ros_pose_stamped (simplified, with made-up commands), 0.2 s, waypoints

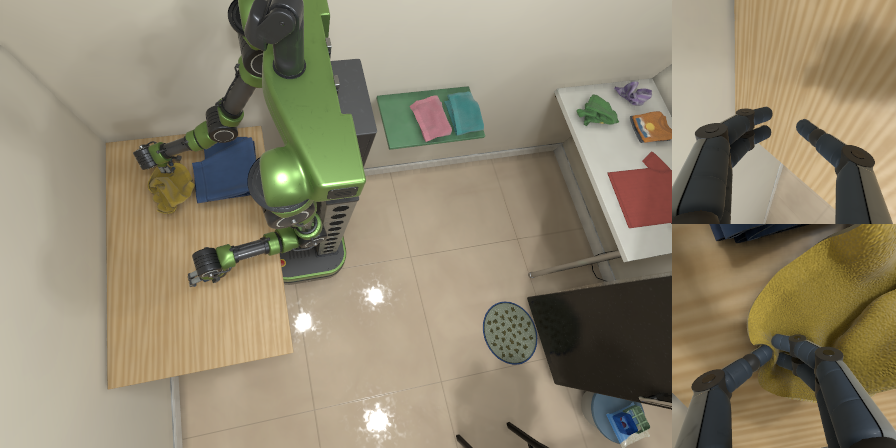R 562 -258 25, 1 4 -100, 18 98 4, 0, tips 0 -20 143, 12 -4 143, -12 -3 144. L 428 288 190, 61 9 -79, -78 -11 -61, 26, tips 0 22 145, 12 -21 147, -12 -21 146. Base. Camera 85 526 1524, -13 -27 -95, -98 18 9
right_pose: {position: {x: 0.5624, y: -0.2579, z: 0.0254}, orientation: {x: 0.092, y: 0.996, z: 0.019, w: 0.004}}
right_gripper: {position: 0.0000}
right_thumb: {thumb_x: 0.0000, thumb_y: -0.0198, thumb_z: 0.1427}
right_index: {index_x: 0.0115, index_y: -0.0044, index_z: 0.1434}
right_middle: {middle_x: -0.0115, middle_y: -0.0032, middle_z: 0.1438}
left_pose: {position: {x: 0.4280, y: 0.2883, z: 0.1900}, orientation: {x: -0.715, y: 0.619, z: -0.212, w: 0.246}}
left_gripper: {position: 0.0264}
left_thumb: {thumb_x: 0.0000, thumb_y: 0.0224, thumb_z: 0.1452}
left_index: {index_x: 0.0115, index_y: -0.0211, index_z: 0.1467}
left_middle: {middle_x: -0.0115, middle_y: -0.0212, middle_z: 0.1464}
base: {forward: 0.0000, left: 0.0000, turn_left: 0.000}

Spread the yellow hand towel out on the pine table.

right_pose: {position: {x: 0.5630, y: -0.2541, z: 0.0432}, orientation: {x: 0.110, y: 0.993, z: 0.037, w: 0.005}}
right_thumb: {thumb_x: 0.0000, thumb_y: 0.0049, thumb_z: 0.1307}
right_index: {index_x: 0.0115, index_y: -0.0221, index_z: 0.1324}
right_middle: {middle_x: -0.0115, middle_y: -0.0210, middle_z: 0.1327}
left_pose: {position: {x: 0.4277, y: 0.2884, z: 0.1900}, orientation: {x: -0.715, y: 0.619, z: -0.212, w: 0.247}}
left_gripper: {position: 0.0266}
left_thumb: {thumb_x: 0.0000, thumb_y: 0.0227, thumb_z: 0.1451}
left_index: {index_x: 0.0115, index_y: -0.0215, index_z: 0.1466}
left_middle: {middle_x: -0.0115, middle_y: -0.0213, middle_z: 0.1462}
base: {forward: 0.0001, left: 0.0000, turn_left: 0.000}
